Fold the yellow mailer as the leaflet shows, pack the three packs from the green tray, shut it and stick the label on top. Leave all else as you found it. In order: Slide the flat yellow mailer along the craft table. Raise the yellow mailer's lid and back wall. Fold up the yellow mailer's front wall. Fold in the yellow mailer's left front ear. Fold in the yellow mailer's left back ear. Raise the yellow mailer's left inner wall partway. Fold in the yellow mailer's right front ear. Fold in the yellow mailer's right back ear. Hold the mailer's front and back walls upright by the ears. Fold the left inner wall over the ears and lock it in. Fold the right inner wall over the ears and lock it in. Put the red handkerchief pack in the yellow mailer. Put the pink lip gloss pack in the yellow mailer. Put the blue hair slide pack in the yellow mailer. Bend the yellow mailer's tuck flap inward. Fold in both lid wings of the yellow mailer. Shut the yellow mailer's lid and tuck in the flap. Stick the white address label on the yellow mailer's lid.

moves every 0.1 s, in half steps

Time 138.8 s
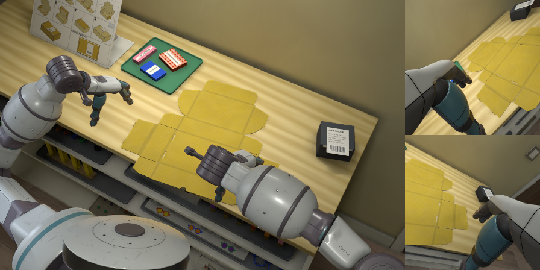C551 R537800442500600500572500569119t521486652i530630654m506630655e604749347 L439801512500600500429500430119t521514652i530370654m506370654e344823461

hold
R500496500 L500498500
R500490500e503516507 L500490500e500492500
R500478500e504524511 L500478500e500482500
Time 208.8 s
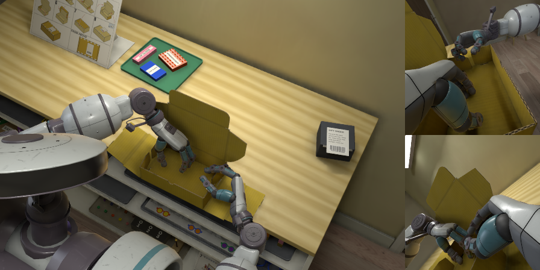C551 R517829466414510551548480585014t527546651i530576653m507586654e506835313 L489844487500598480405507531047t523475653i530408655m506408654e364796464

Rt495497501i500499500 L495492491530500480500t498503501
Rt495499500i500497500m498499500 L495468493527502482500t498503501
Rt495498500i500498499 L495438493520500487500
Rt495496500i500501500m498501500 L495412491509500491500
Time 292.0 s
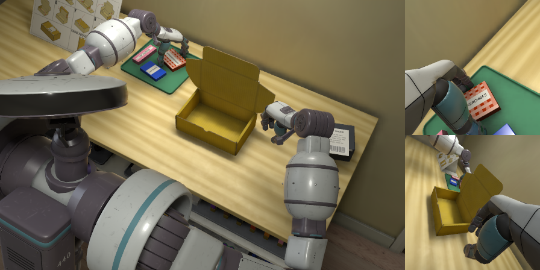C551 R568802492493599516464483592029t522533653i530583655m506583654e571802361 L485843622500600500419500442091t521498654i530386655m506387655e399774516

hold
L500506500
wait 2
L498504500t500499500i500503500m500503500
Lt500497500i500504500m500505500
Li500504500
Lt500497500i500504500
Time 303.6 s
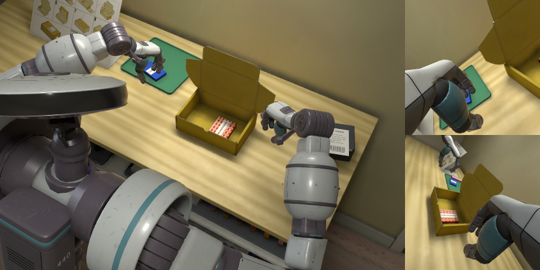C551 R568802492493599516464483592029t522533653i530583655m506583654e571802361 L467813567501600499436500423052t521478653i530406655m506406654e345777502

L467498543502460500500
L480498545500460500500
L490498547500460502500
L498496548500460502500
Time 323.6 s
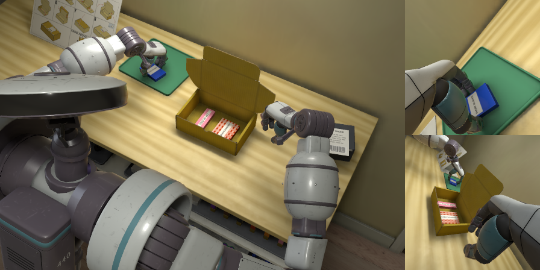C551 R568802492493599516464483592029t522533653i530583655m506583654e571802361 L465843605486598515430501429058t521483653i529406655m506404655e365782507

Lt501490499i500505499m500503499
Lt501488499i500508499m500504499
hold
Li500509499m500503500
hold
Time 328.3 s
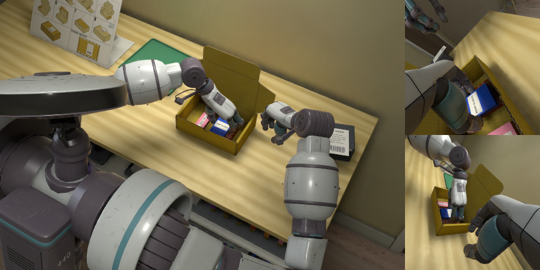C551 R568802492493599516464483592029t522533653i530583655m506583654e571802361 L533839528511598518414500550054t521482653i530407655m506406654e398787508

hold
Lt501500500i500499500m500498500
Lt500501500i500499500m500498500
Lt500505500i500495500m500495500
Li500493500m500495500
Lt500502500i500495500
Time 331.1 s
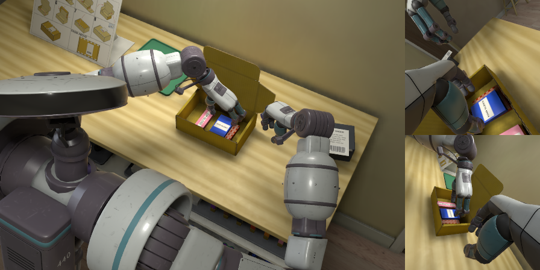C551 R568802492493599516465483592029t522533653i530583655m506583654e571802361 L533825528510598518413500550065t521485653i530399655m506400654e397783511

R488468526502516500500t500501500i500499500m500499500 L481440495490486496500t500490500i500510500m500510500e472482510
R483466530502518500500t500503500i500498500 L470472499481476495500t500489500i500511500m500511500
R482462534502520500500t500508498i500495499m500498499 L465492506477472494500t500490500i500511500m500511500
R484458538502520498500t500499500i500500501m500499500 L466496509477470492500t500491500i500506500m500505500
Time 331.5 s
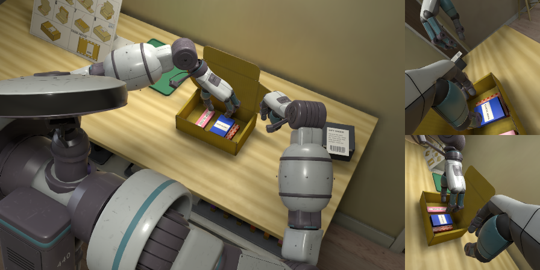C551 R566795498495598517476482595022t522538652i530579654m506581654e571802368 L528817527511599509407507537039t521472653i530413655m506413655e390781512

R484458538504522499500i500502501 L468500509477470494500t500498500i500506500m500505500
R484458536504522499500m500501501 L468500507477470494500t500497500
R484458534502520500500 L468500507477470494500i500503499m500501499
R484458536502520500500 L469500505479468493500t501488498i500508498m500504499
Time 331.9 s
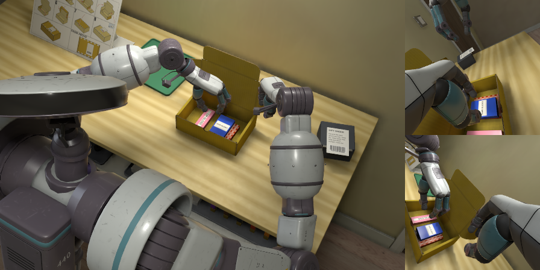C551 R563787506498598519491480598026t522535653i530581655m506581654e570801377 L521816528515599495402515515029t522467653i530419655m506418654e381785509

R484458536502520500500 L468500509479468493500t500498500i501500500m500501500
R482460536502520498500e483498554 L466502507477470494500t500496499i500502500m500501500
R484458536502522498500 L466502507477470494500t499504501i500496501m500499501
R484460536502522498500 L469500505479470493500
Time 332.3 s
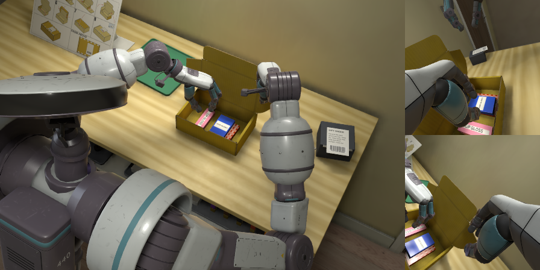C551 R560778513501598521505479598026t522535653i530581655m506581654e567800388 L515816529521596483403520490022t522462653i530421654m506419654e371788505

R484460536502522500500 L467502505479470493500
R482462538502520500500 L466502507477470494500
R479464541502520500500 L466502507477470494500
R477470543500520498500 L466500507479468495500
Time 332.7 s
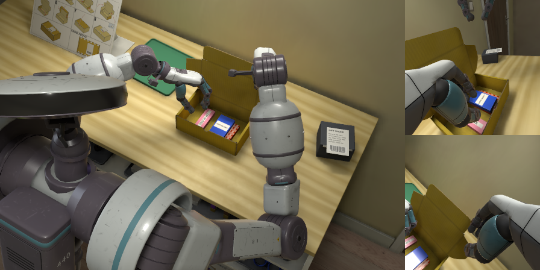C551 R556770521504598522520478596026t522535653i530581655m506581654e564798400 L509816530530592474408520466026t521465653i530419655m506418655e362790500

R474476546500522498500 L467502505479468495500
R472482550498522500500 L467500505479470493500
R471490552496520499500 L467502503477470492500
R469494552496518499500 L465502504477470494500
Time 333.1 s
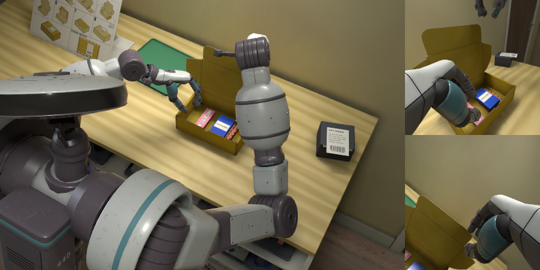C551 R552767530507598520533479592026t522535653i530581655m506581654e559794414 L503816531539586468418518446026t521465653i530419655m506418655e353793494

R467502553496518499500 L467504503477470494500
R467506553496516501500 L471506501479470495500
R469508552494516501500 L478514496479468495500
R472510546496514499500e487472542 L487524490479468495500
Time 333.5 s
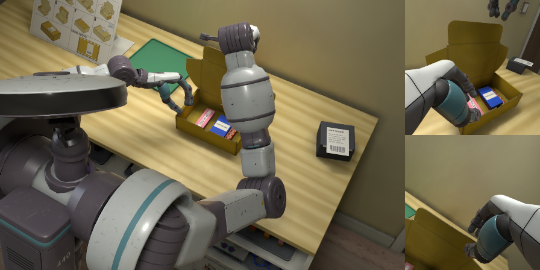C551 R545767542508599514545483588026t522535653i530581655m506581654e552791426 L497817531551578464434509425026t521465653i530419655m506418655e346796488

R480520537496510499500e509472522 L499534484479470493500
R492530525498506500500e509486506 L507538481481474495500
R500536514500504500500e501506494 L522546475488484498500
R503538509 L536548475494492499500
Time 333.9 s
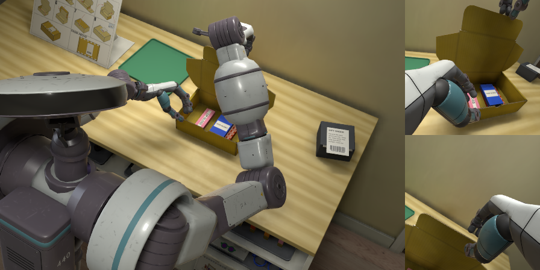C551 R542772548509599512550485585026t522535653i530581655m506581654e553787428 L498824527560571464449500414026t521465653i530419655m506418655e347804479

R503536505 L542550476
R503530505 L538544480
R502518502 L523528485
hold
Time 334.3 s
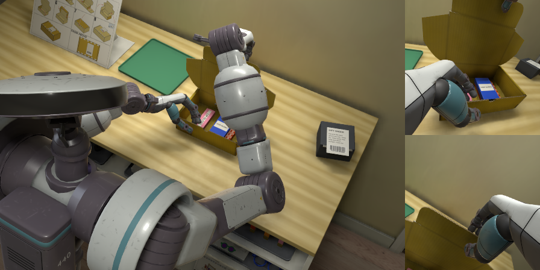C551 R543779549509599512550485585026t522535653i530581655m506581654e552790426 L506833522561571464449499414026t521465653i530419655m506418655e353810475

hold
hold
hold
hold
Rt500503501i500495500m500497500 Lt500495500i500504500m500504500
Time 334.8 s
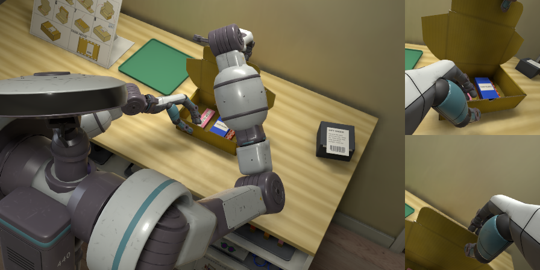C551 R543779549510599512550485585026t522535653i530581655m506581654e552790426 L506833523561571464450500414026t521465653i530419655m506418655e353810475

Rt500504501i500493500m500495500 Lt500494500i500505500m500506500
Rt500505500i500493500m500495500 L500500500t500494500i500505500m500506500
Rt500506500i500493500m500495500 Lt500495500i500505500m500506500
Rt500506500i500493500m500495500 Lt500495500i500505500m500506500
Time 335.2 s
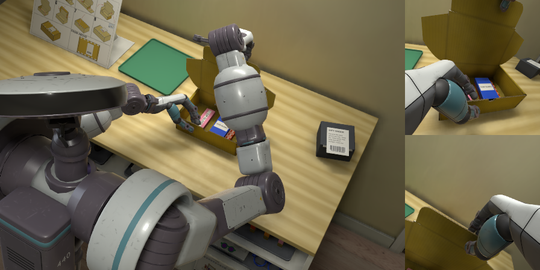C551 R543779549510599512550485585014t522540653i530573655m506576655e552790426 L506833523561571464450500414013t521458653i530425655m506426655e353810475

Rt500505500i500493499m500495500 Lt500495500i500506500m500506500
Rt500506500i500493499m500495500 Lt500495500i500506500m500506500
Rt500505500m500495500 Lt500495500i500506500m500506500
Rt499501500i500499500m500495500 Lt500495500i500506500m500501499
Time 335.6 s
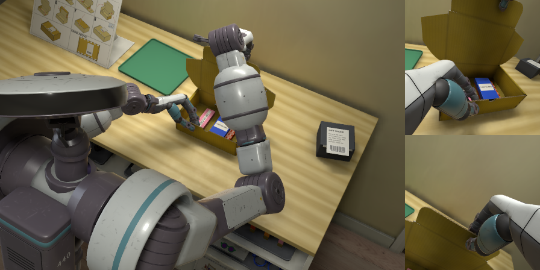C551 R543779549510599512550485585002t522545654i530566655m506570655e552790426 L506833523561571464450500414002t522453654i530431655m506431655e353810475

Rt500507498i500496499m500498499 Lt500493498i500504498m500503498
Rt502519493i499487495m500496497 Lt502481492i499512494m500507496
Rt503531487i499480491m500492495 Lt503470486i499519490m501512494
Rt504533485i499477489m500491495 Lt504468485i499521490m501512494
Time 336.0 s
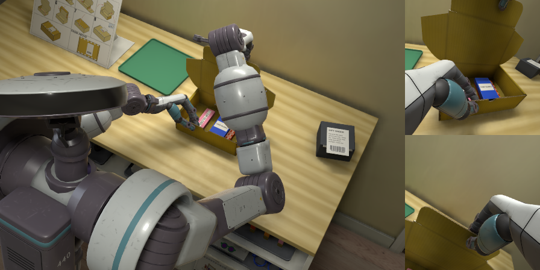C551 R543779549509599512550485585000t522548653i531565655m506567654e552790426 L506833523561571464450500414000t522451653i530434654m506433655e353810475

Rt504533485i498477489m501491495 Lm501512494
hold
hold
Rm500491496
R500500498
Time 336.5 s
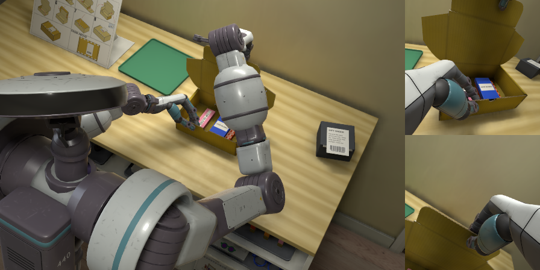C551 R543779549509599512550485585000t522549653i529565655m506567653e552790426 L506833523561571464450500414000t522451653i532434654m506433654e353810475

R497500493509500495500
R494502489520500489500
R490504484529500484500
R491504482533500481500
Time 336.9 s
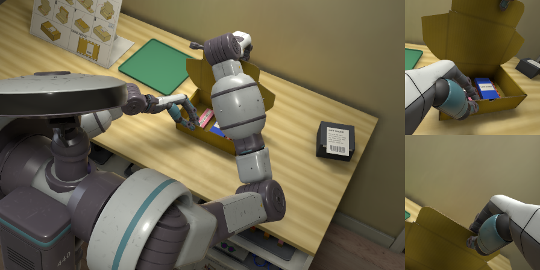C551 R542779547516596523549472583000t521549653i529565655m506567654e552795420 L506833523561571464450500414000t522451653i533434654m506433654e353810475

R491506480534500479500
R489508482534500479500
R489510482535500481500e503540434
R491514482535500481500
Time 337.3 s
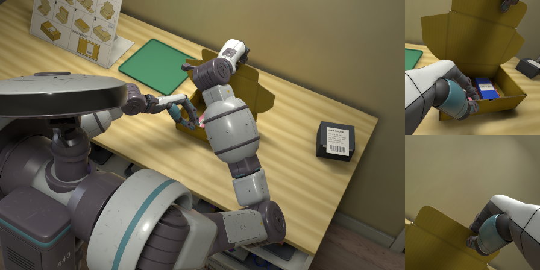C551 R541779545529585545543447573000t521549653i529566655m506567654e553804408 L506833523561571464450500414000t522451653i533434654m506433654e353810475

R493518483536500479500
R494524485536500479500
R494534487536500479500t504531486i499475488
R496544489536500479500e475544431
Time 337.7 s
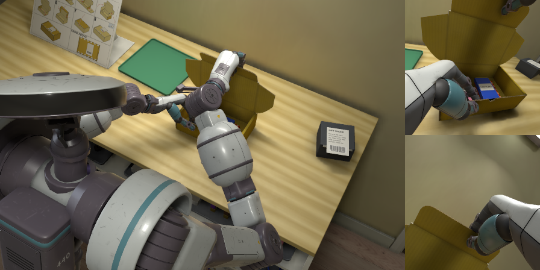C551 R539781542538569561536428560000t521549653i529566655m506568654e550812395 L506833523561571464450500414000t522451653i533434654m506433654e353810475

R496554489534500479500
R498560489534500479500t504531486i498476489
R497562491533500481500
R497560493531500481500e460534457
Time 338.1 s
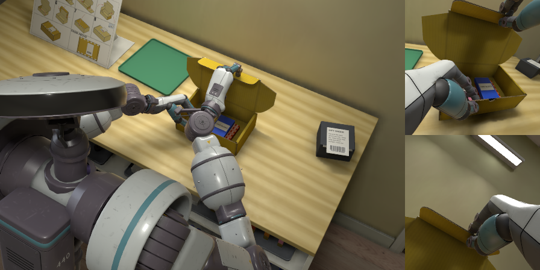C551 R538788540547543577522410537000t522549653i531566655m506567654e542821382 L506833522561571464450500414000t522451653i533434654m506433654e353810475

R498556498527500482500e474520472
R502550500523500485500e486510486
R501536504511500492500 Lt505468485i496521490
R503528505
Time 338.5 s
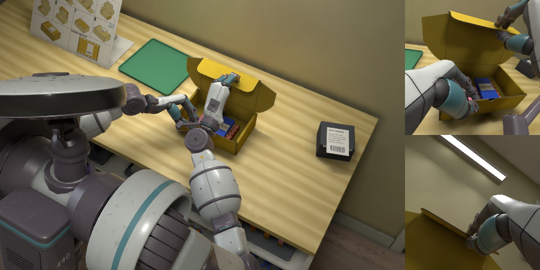C551 R537794539551523583511403520000t522548653i531567655m506568654e539823379 L506833522561571464450500414000t522451653i533434654m506433654e353810475

hold
hold
R503506505484502510500t502526489i498481492m501492496 Lt503475490i495518492m500509496
R503492505475502516500t501509497i499493498m500497499 Lt501491497i498505498m500503499
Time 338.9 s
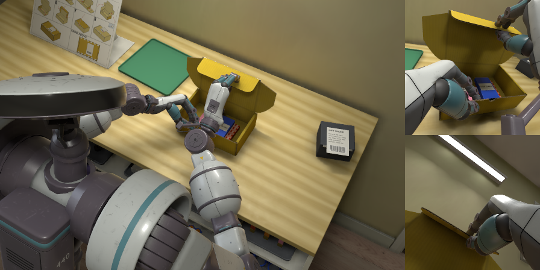C551 R537794539551524583512403521000t522548653i531567655m506568654e539824379 L505833522561571464450500414000t523451653i535434654m506433654e353810475

R503478505467500519500t500499500i501500500m499500500 Lt500501500i500499500m500499500
R504468503464500521500i501501500m500501500e517486523
R504458503464500521500t500500499i500501500 Li500499500m500499500
R502456502464500521500i500501500m500502500 Lt500500499i500499500m500499500
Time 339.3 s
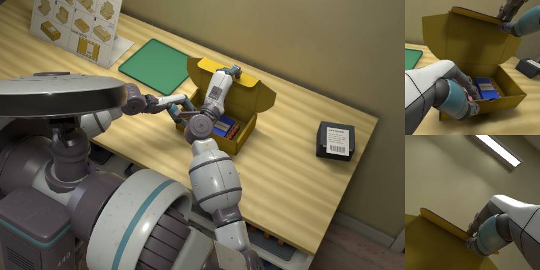C551 R538788539546548575525412541002t522546653i531568656m506569654e540822383 L506832523561571464450500414001t523453653i535432654m506431655e353810475

R500462502469500517500t500497500i500503500m500504500 Lt500502500i501497500m500497500
R496466497473500514500t500494500i500511500m500507500 Lt500506500i500493500m500493500
R485462477t499491500i499511499m500509500 Lt499510500i498490500m500491500
R481454456493498505500t499490500i499510499m500510500e518490499 Lt499511500i498489500m500490500
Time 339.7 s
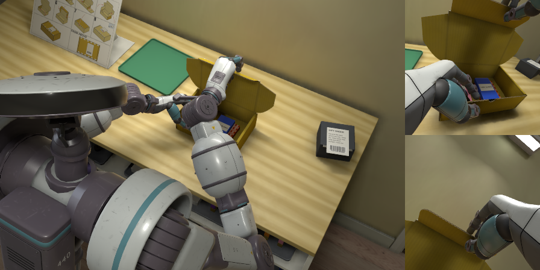C551 R536781537540564565532423555016t522540653i531577655m506576654e545817390 L506832523561571464450500414014t522459653i534425654m506425655e353810475

R500464447494490511500 Lt499507500i496493500
R532476454491482521500m500503501 L498498500i497496500
R556496465488478526500t500499500 L491488507
R567506474487476528500 L480476513
